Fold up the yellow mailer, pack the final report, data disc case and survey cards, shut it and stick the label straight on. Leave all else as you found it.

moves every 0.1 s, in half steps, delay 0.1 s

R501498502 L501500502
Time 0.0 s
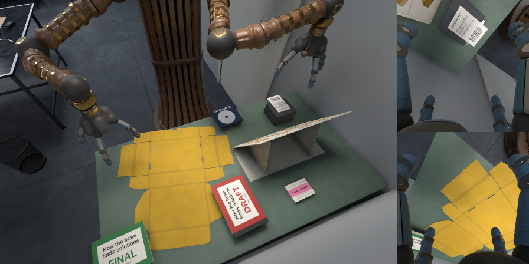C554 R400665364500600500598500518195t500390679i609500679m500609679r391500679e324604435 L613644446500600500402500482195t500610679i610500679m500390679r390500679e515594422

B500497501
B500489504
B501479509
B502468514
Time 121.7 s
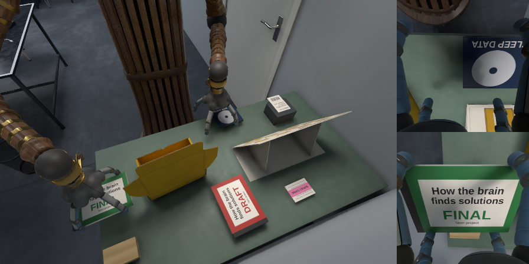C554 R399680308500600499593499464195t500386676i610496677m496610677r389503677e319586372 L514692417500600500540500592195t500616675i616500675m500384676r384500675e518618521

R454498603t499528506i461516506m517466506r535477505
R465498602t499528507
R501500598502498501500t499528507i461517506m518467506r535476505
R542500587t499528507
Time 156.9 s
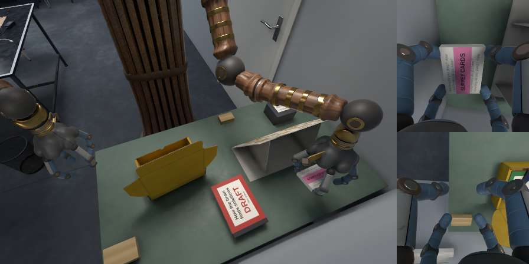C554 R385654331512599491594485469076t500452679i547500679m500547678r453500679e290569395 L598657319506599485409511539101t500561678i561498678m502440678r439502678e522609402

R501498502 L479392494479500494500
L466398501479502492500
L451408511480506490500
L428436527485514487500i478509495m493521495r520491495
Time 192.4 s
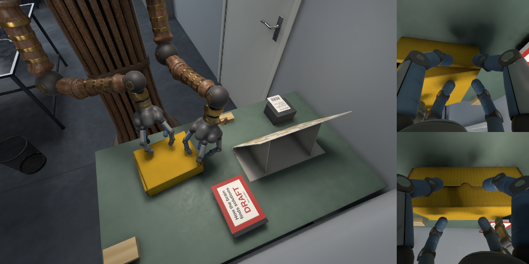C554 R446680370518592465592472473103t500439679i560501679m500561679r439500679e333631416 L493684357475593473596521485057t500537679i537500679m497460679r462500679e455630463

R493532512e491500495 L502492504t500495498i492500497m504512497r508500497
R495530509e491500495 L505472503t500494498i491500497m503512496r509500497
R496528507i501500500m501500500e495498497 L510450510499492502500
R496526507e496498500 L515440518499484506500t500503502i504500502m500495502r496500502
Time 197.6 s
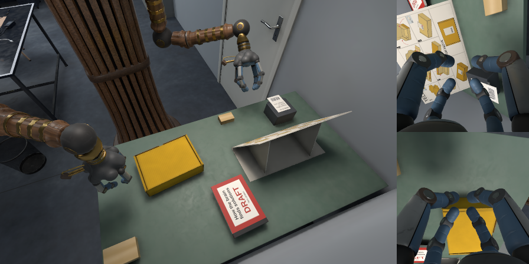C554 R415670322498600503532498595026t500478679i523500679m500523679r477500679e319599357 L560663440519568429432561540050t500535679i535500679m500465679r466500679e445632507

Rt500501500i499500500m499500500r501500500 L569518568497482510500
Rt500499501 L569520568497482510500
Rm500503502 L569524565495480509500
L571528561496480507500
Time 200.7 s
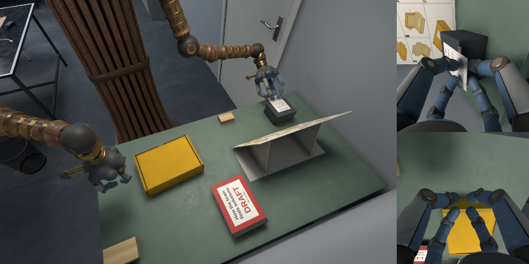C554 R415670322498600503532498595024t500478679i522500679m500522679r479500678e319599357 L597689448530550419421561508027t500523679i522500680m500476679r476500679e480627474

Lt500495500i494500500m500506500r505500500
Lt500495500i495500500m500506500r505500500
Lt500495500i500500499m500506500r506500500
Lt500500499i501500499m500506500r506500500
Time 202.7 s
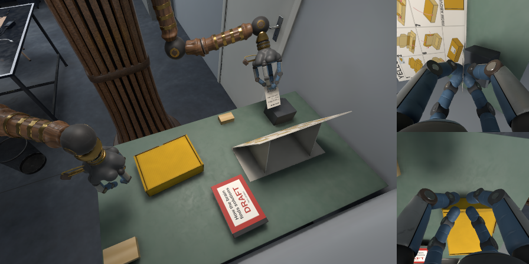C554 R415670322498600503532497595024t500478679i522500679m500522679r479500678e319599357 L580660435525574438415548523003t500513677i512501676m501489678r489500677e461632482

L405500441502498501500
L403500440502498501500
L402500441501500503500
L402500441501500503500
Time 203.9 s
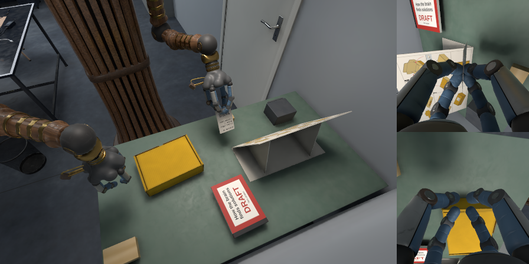C554 R415670322498600503532498595024t500478679i522500679m500522679r479500678e319599357 L518660396525579444413543522004t500513677i513501676m501489678r489500678e442630518

L406508443492498498500r506499497
L406510443490498497500
L406510443490500497500
L406510443490500497500
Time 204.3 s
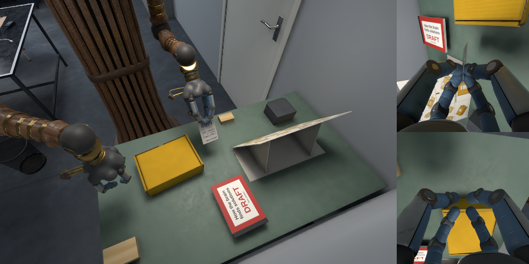C554 R415670322498600503532498595024t500478679i522500679m500522679r479500678e319599357 L497662383528575441413547518004t500513677i513501676m501489678r489500678e441629520

L406510443490498497500
L413508447493498496500
L446504469495500497500
L482502492
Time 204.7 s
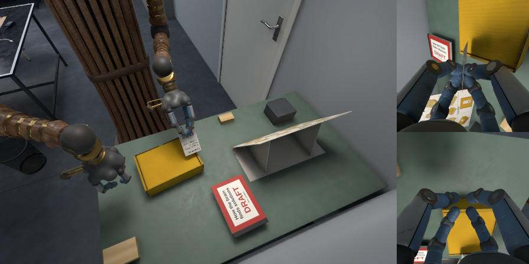C554 R415670322498600503532498595024t500478679i522500679m500522679r479500678e319599357 L477664370531571437415550514004t500513677i513501676m501489678r489500678e441630517

L498500503t500497499i495499498m499508496r507499496
Li496499498m499507496r506499496
hold
hold
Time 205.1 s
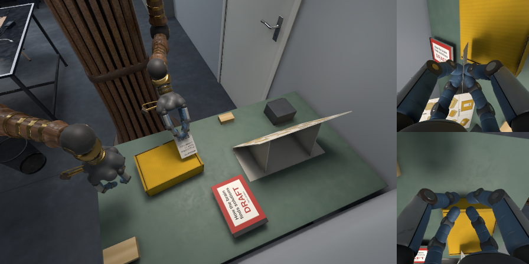C554 R415670322498600503532498595024t500478679i522500679m500522679r479500678e319599357 L475664368531570436415551514004t500513677i513501677m501489678r489500678e441630516

L502498501
L503498502
hold
hold
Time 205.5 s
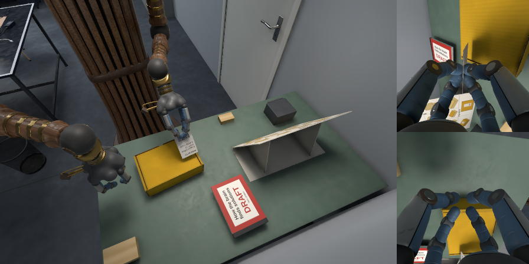C554 R415670322498600503532497595024t500478679i522500679m500522679r479500678e319599357 L475664368531570436415551514003t500513677i513501676m501489678r489500677e441630516

L501500503
hold
L478502490498500499500
L441506466495498497500
L416508449493498496500
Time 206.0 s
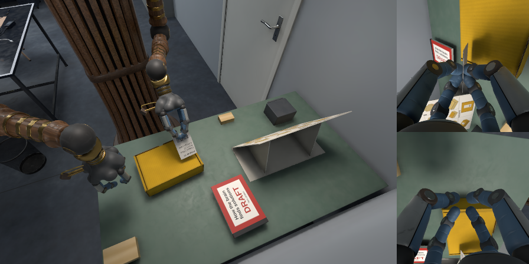C554 R415670322498600503532498595024t500478679i522500679m500522679r479500678e319599357 L472665366532569435415551513003t500512677i513501676m501489678r489500677e441630516

L413508447492498498500
L426506455494498499500r506500497
L441506466495500497500
L461504480
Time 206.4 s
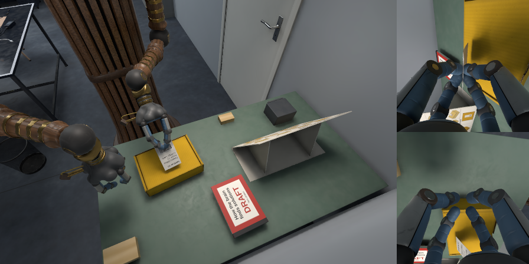C554 R415670322498600503532497595024t500478679i522500679m500522679r479500678e319599357 L455667355535565433416554509003t500513677i513501676m501489678r489500678e441632507

hold
L499498502499500502500
hold
hold
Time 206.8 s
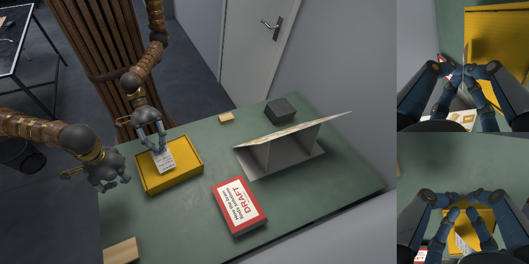C554 R415670322498600503532497595024t500478679i522500679m500522679r479500678e319599357 L451667353535564432417554509004t500513677i513501676m501489678r489500678e441632504

R513500505 L504508500
R530500508 L508518498503500502500
R549500512 L507522500507500504500
R564498514 L503522502507500504500
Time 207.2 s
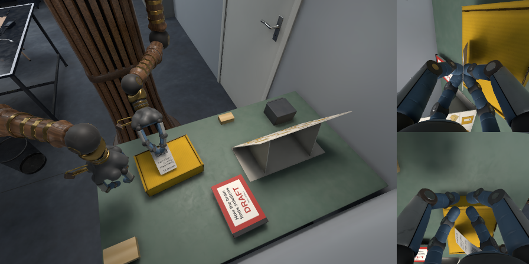C554 R419670323498600503532497595024t500478679i522500679m500522679r479500678e321599357 L452670353534566433416553510004t500513677i513501676m501489678r489500678e441632503

R583500516 L497524510507500504500
R597502519 L493526517509500505500
R602504524 L491528520509500505500
R599508529e588486491 L492530521507500504500
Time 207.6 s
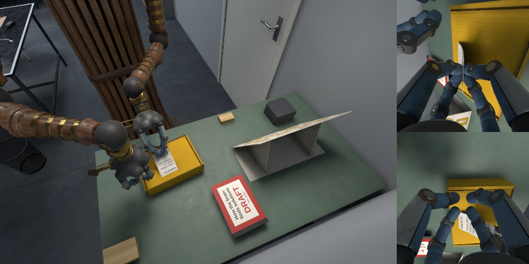C554 R438671326498600504532497595024t500478679i522500679m500522679r479500678e337597353 L451676355532571437414550513004t500513677i513501676m501489678r489500678e441633502

R589518533e580490498 L493528517507500504500
R576524537e570496506 L495524513509500505500
R561524535e556498511 L495520509509500505500
R544518528 L497516505508500502500
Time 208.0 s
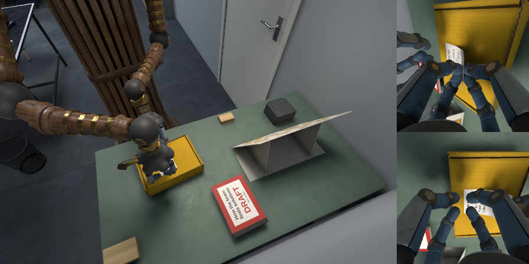C554 R456675333497600504532497595024t500478679i522500679m500522679r479500678e355595353 L450682358530575441413546515004t500513677i513501676m501489678r489500678e441633503

R523510516 L499508502505500503500
R506502506499498497500
R497498501 L499498502
hold
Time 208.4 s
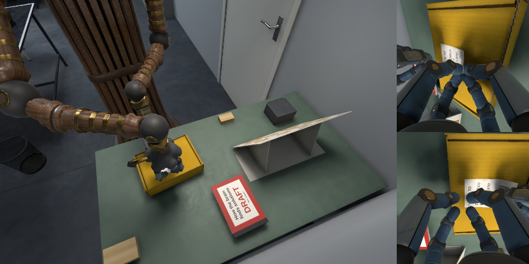C554 R461677335498600503531498595024t500478679i522500679m500522679r479500678e361595354 L450684358528578444412544517004t500513677i513501676m501489678r489500678e441633501

hold
hold
R501498503
hold
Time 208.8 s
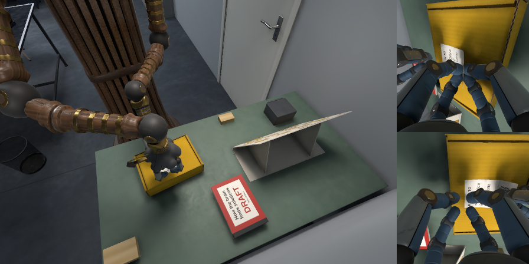C554 R461677335499600503531497595024t500478679i522500679m500522679r479500678e360595354 L450684358528578444412544517003t500513677i513501676m501489678r489500678e441633501

hold
hold
R498504508 L499500502502500501500
R496512511
R494522515 L500504500502500501500
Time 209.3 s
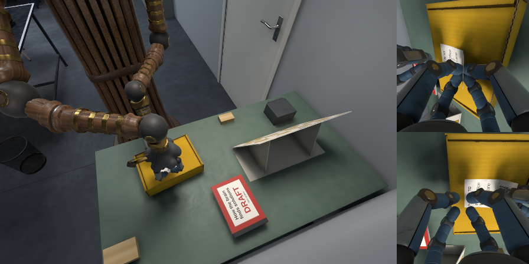C554 R461678336499600503531497595024t500478679i522500679m500522679r479500678e360596354 L450684358528578444412544517003t500513677i513501676m501489678r489500678e441633501

R492526514 L500506500
R493526512 L499508502
R495524509 L499508502
R496522507 L500506500
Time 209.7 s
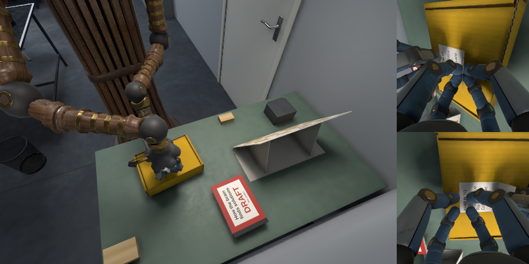C554 R459683338499600503531497595024t500478679i522500679m500522679r479500678e359598357 L450685358528579445412544517003t500512677i513501676m501489678r489500678e441633501

R497520505 L501506498t500497498i495499497m499508495r508500496
R499514502 L501506498i494499497m499509495r509500495
R501512503 Lt500496497i493500496m500510494r510500494
R500512504r499500501
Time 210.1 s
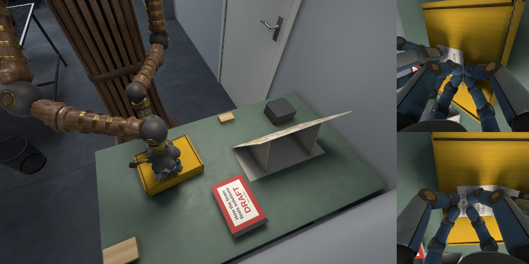C554 R459686339499600503531498595022t500480678i522500679m500522679r479500678e359599358 L450686358528579445412544517003t500512677i512500676m501489678r489500678e441633501

Rt500498501
Lt500496498
R500512504t500497501r498500501
R500512504502500501500t500497502m499501500 Lt500497498i495500497m500507496r507500496
Rr498500502 Lt500499499i498500499m500502499r502500499
Rt500497502r497500502 L499500497t500501500i501500500m500499500r499500500
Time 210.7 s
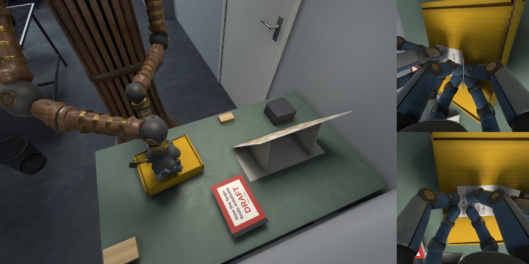C554 R459687339499600503532498595022t500480678i522500679m501521679r480500678e359599358 L450686358528579445412544517003t500512676i512501676m501489677r489500677e441633500

Rt500496502 L499498497t500501500i501500500m500499500
Lt500502500i502500500m500498500r498500500
Rt500495503 L501496498t500504500i502500500m500498500r497500500
Rr496499503 L500496500t500505501i503500500m500496500r495500501
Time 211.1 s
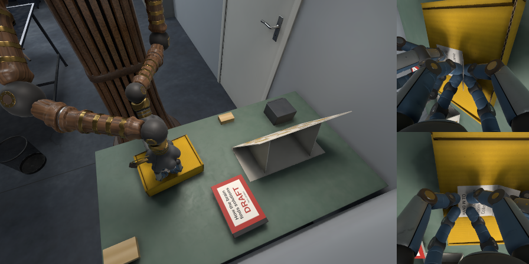C554 R459687338499600502532498595022t500480678i522500679m500522679r480500678e359599358 L450686358528579445412544517006t500513676i514501676m501487678r488500677e441633500

Lt500504501i501500500r494499501
Rt500494503r495499503 L497494501t500504501r494499501
Rt500494503 Lr494498501
Rr494500503 Lt500504502r494498502
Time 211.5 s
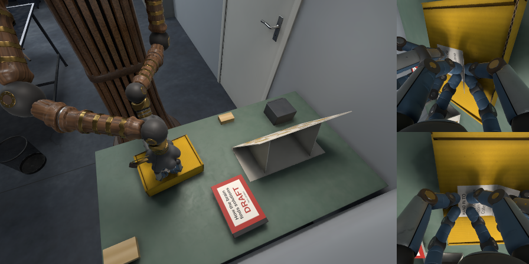C554 R459686339499600502532498595023t500480678i522500679m500522679r480500678e359599358 L450686358528579445412544517011t500515676i516501676m501484678r486501676e442633500

Rt500493503 Lt500504502r494498502
Lr494497502
Rr493500503 Lr499499501
L496498502t500503501r502500500
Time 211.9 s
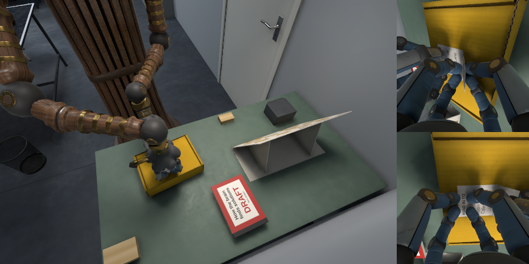C554 R459686339499600502532498595023t500479678i522500679m500522679r480500678e359599358 L450686358528579445412544517013t500517677i515501676m501484678r480499678e442633500

Rt500493504r492500503 L494498506r503501500
R498510503 L492496509r503501499
R498506503t500492504 L490494513500502500500
R498496503 L490490517t500501501
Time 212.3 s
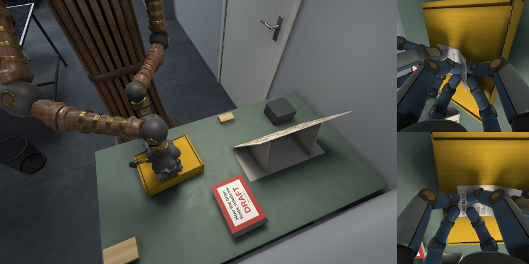C554 R459686339499600502532498595023t500479679i522500679m500522679r478500679e359599358 L449685359528579445412544517014t500518677i515501676m501484678r482500678e441633501

R499486502 L488488521
R499476502 L485482526e504498516
R498470503t500502499r503501499 L485480526t500499500
R498478503t500505497r505501498 L490486517
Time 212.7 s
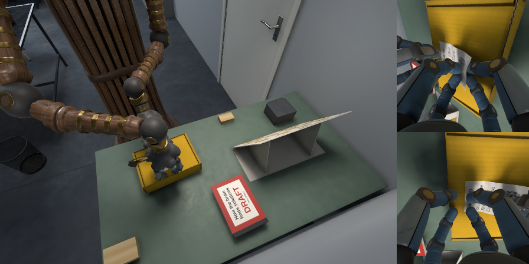C554 R459683339499600503532498595031t500472682i522500679m500522679r473499681e359599357 L447682363528579445412544518015t500519678i516500676m501484678r483500677e441632505

Rt500506497r505500498 L495496509t500499499
Lt500501500i502500501m500497500r497500501
Rr502500499 Lt500502501i504500502m499496501r496500501
Li505500502m499496501
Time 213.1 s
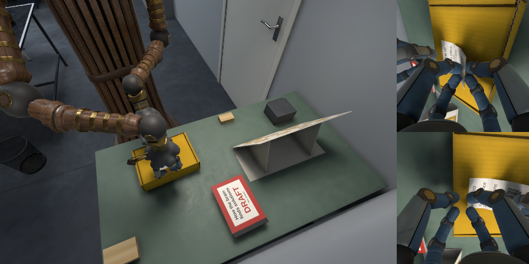C554 R459681339498600503532497595025t500478679i522500679m500522679r477500679e358599357 L446682364528579445412544518016t500518677i516500677m501483678r482500678e442632507

Lt500502501m499497501r497500501
R495498504498504499500 L501500503498500499500
R486498508498510499500 L501502503495500497500
R482502515498510499500 L501506503491500495500
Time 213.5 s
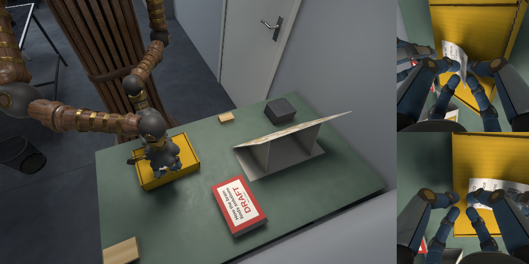C554 R458681339499600503534498594024t500478679i522500679m500522679r478500679e358599357 L447682364528578444412544518022t500521678i520500678m500479679r479500679e441632507

R483506525 L498510503485500494500
R485508530 L499512506483500493500
R488510530e490508506 L498512508482500492500
R489512526 L499508506483500493500
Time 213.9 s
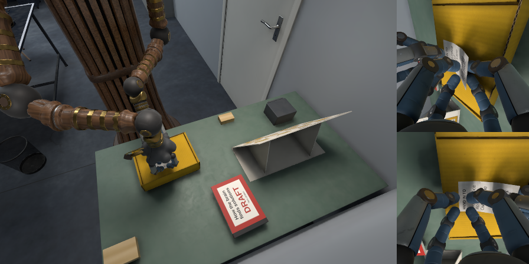C554 R455683344499600502537498593024t500478679i522500679m500522679r478500679e353602360 L447684364532571437414550513022t500521679i521500678m500479679r479500679e441631511

R492514518 L497506505487500495500
R495512513 L498504503490500497500
R496510507 L498502503494500499500
R498510503 L498500503497500498500
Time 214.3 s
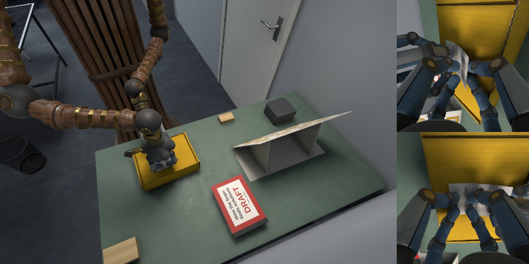C554 R453686347499600502537498593024t500478679i522500679m500522679r478500679e352604361 L446685365534564431416554508022t500521679i521500678m500479679r479500679e441630516

R500510504
R500510504
R500512504
R500514504
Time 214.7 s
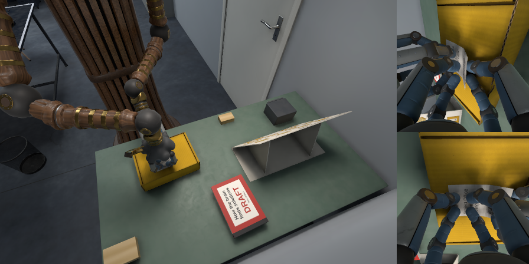C554 R453686347499600502537499593023t500479678i522500679m500522679r479501678e351604361 L446685365535563430416554507022t500521679i521500678m500479679r479500679e440630516

Rr499499501
Rm500499500
hold
Rt500498502
hold
Rt500497502r498498502
hold
Rt500496502m500501500 L500498504
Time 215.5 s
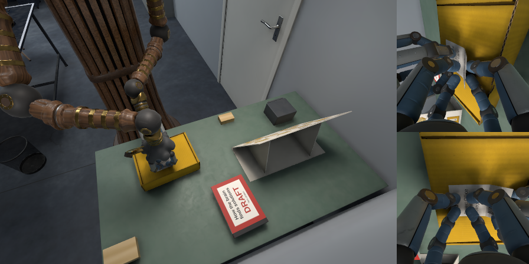C554 R453687347499600501537499593022t500480678i522500679m500521679r479501678e352605362 L446685365535563430416554508022t500521679i521500678m500479679r479500679e440630516

Rr497498502 L497498510
Rr497498502 L495496513
Rt500496502 L494494515
Rt500496503r496498502 L493492517
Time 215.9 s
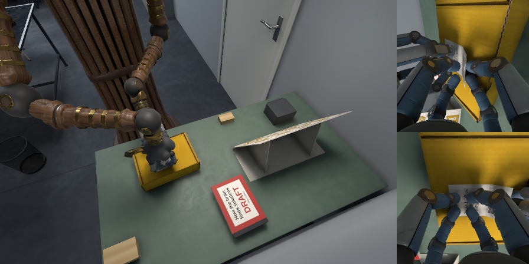C554 R453686347500600501537499593023t500479678i522500679m500522679r479500678e351605362 L445684367535563430416554508022t500521679i521500678m500479679r479500679e440630518

L492490521
Rt500495503 L490486525
R500514504 L492486518
hold
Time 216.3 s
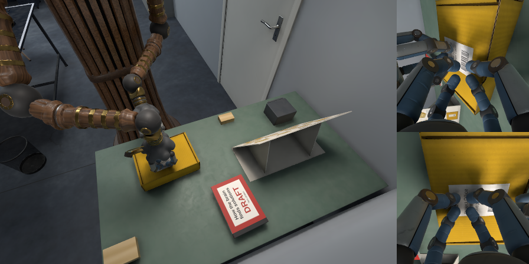C554 R453686347499600501537499593023t500480679i522500679m500522679r479500679e352604361 L443682372534563430416554508022t500521679i521500678m500479679r479500679e440629522

Rt500494503r495498502
hold
Rt500493503 L501500503
R500510504500500500500 L507488516
R499502506497500498500 L518470536
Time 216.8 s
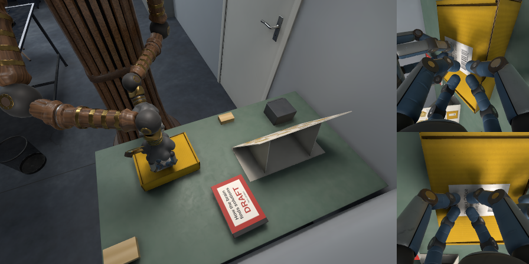C554 R453686347499600501537499593023t500480678i522500679m500522679r479500678e352604361 L443682372535563430416554508022t500521679i521500678m500479679r479500679e440629523

R498494508495500497500t500493503 L536456553
R494486510 L555448561e510474566
R493484517t500498500r501501500 L570446559
R490490525t500504498r503501499 L583450548
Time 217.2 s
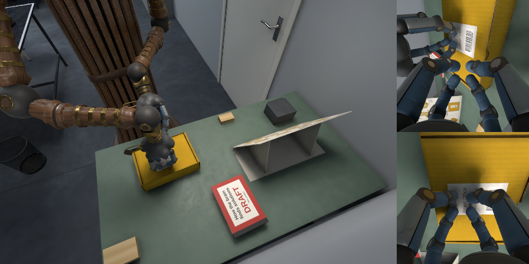C554 R453685348501600498537502593029t500473681i522500679m500522679r475498680e350605362 L451673382534563430416554508022t500521679i521500678m500479679r479500679e441625534

R489502526t500505498r503502499 L593456540
R490512522r502501499 L596460534e523484532
R492516514t500502499 L590464531e527486525
R496516507 L581466528e523490520
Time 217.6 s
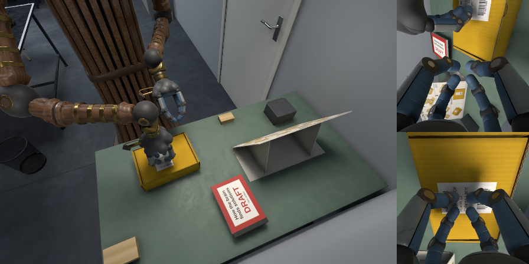C554 R451685353501600498537502593025t500477679i522500679m500522679r477500680e347607364 L470663391534563430416554508022t500521679i521500678m500479679r479500679e444620545

R498512503 L565472524e519492515
R498512503 L547480518
L531488511
L513494505
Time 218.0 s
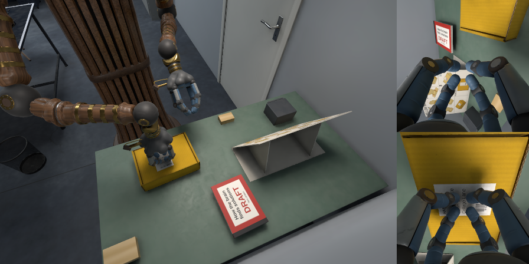C554 R451687354501600498537502593024t500478678i522500679m500522679r479500679e347608365 L485657396534563430416554508022t500521679i521500678m500479679r479500679e449617549

R497506505
R495496509
R491486516t500500501m500500501
R488478525
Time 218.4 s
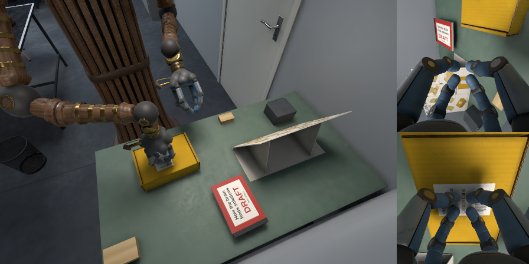C554 R451687354501600498537502593024t500478679i522500679m500522679r478500679e347608365 L487657397534563430416554508022t500521679i521500678m500479679r479500679e449617549

R486486533
R485502535
R487514527t500500499m500500499
R492518514
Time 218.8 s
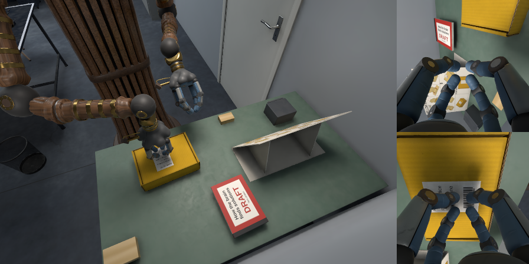C554 R448684361501600498537502593024t500478679i522500679m500522679r478500679e344610367 L487656397535563430416554508022t500521679i521500678m500479679r479500679e449617549

R497516505
R499512502
R497510501
Rt500500501
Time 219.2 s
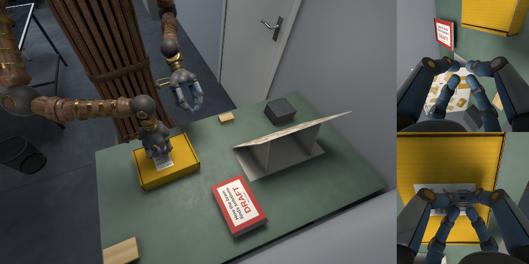C554 R447687362501600498537502593023t500479678i522500679m500522678r479500678e343611369 L487656397535563430416554508022t500521679i521500678m500479679r479500679e449617549

hold
Rt500499501m500500501
R498510503i500499501
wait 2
Rr499500501
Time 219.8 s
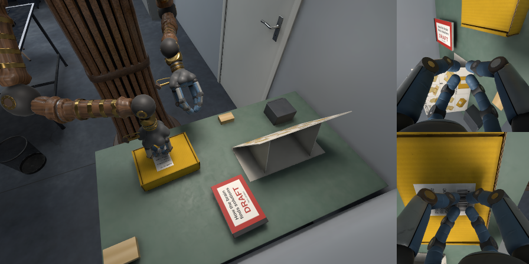C554 R447687362501600498537502593022t500479679i521500679m500521679r479500679e343611369 L487656397535563430416554508022t500521679i521500678m500479679r479500679e449617549

Rt500498501
hold
Rm500502501 L497500501
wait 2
L498498499
R497510501
R497500501m501503501r498501501
R496486502
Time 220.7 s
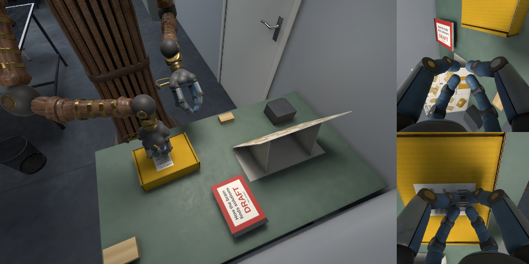C554 R447687362501600498537502593022t500479679i521500679m500521679r479500679e343611369 L487657396535563430416554507022t500521679i521500678m500479679r479500679e449617549

R495462501
R488442497501502498500t500501500m500499500r501500500
R460440489498510496500m499499499
R431448479495516497500i500500499e429496496
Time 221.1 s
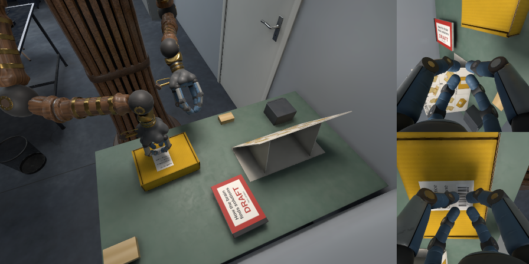C554 R446680362501600498537501593026t500477679i522500679m501523680r477501680e341610367 L487657396534563430416554508022t500521679i521500678m500479679r479500679e449617549

R411458474493520496500e410478480
R401466471493522496500e397476487
R398472469494522494500
R400472470493522496500
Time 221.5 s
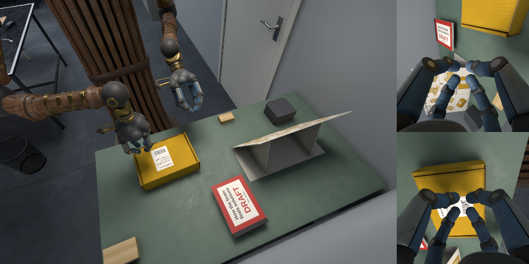C554 R429670357505600492550504586024t500478679i522500678m500522679r478500679e322607366 L487656396534563430416554508022t500521679i521500678m500479679r479500679e449617549

R400470470493524496500
R400472473493524496500
R409474473493520496500
R422478478495518497500
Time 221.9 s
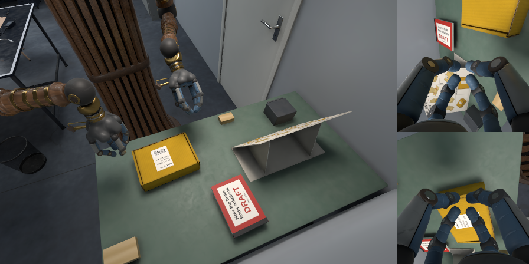C554 R408664350508599486565506576024t500478679i522500678m500522679r478500679e300605372 L487656396534563430416554508022t500521679i521500678m500479679r479500679e449617549

R438482483497514498500
R457486487496510500500
R478494494
R494498499
